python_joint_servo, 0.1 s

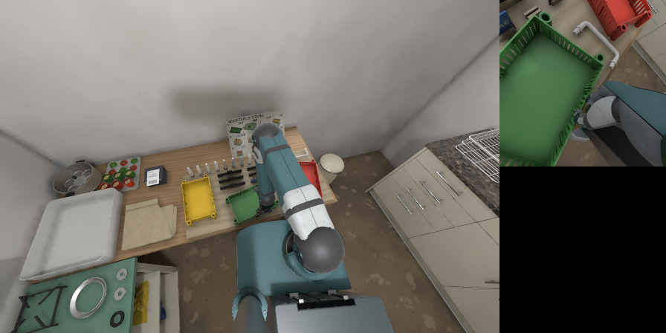R joints -15 79 119 -16 97, 317 101 71, -12 59 -80, 9 -80 -60, 0, tips 22 53 117, 21 42 64, 5 41 112. Torso joints 962. Base. Head -4 58. Camera 9 169 1080, 53 -3 -84, -6 -100 0
arm.servo_j([-0.258, 1.376, 2.084, -0.278, 1.687])
arm.gripper.move(0.000)
arm.move_thumb(0.022, 0.053, 0.117)
arm.move_index(0.021, 0.042, 0.064)
arm.move_middle(0.005, 0.041, 0.112)
torso.move(0.962)
base.move(0.000, 0.000, 0.000)
head.move(-0.064, 1.006)

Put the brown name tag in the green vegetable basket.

arm.servo_j([-0.257, 1.348, 2.109, -0.275, 1.686])
arm.move_thumb(0.015, 0.055, 0.115)
arm.move_index(0.021, 0.041, 0.064)
arm.move_middle(0.005, 0.041, 0.113)
